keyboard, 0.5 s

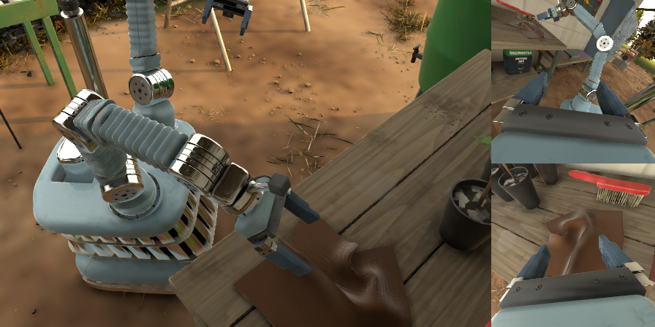R 97 601 383, 75 63 -20, -25 -1 -97, 94. L -59 567 1043, -19 18 -96, -96 -25 14, 94. Camera 1522, 0 73 68, 100 0 0

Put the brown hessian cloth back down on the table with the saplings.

R> a5 r3 w3
